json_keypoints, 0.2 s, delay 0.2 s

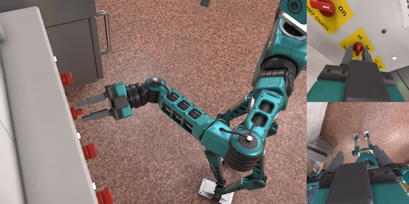R 344 46 1312, 0 0 -100, 0 -100 0, 94. L 523 575 1219, 70 71 0, 50 -50 70, 32. Camera 201 945 1922, 19 -55 -81, -92 -39 5
{"right": {"points": [343.9, 45.6, 1432.1, 343.9, 102.8, 1312.2, 343.9, -11.2, 1312.0]}, "left": {"points": [438.9, 489.6, 1219.3, 536.5, 561.8, 1237.7, 510.4, 587.8, 1201.2]}}

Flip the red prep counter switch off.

{"right": {"points": [343.7, 45.6, 1432.2, 343.7, 102.7, 1312.3, 343.8, -11.3, 1312.1]}, "left": {"points": [400.8, 483.2, 1219.6, 501.9, 551.9, 1231.3, 469.1, 584.6, 1207.9]}}
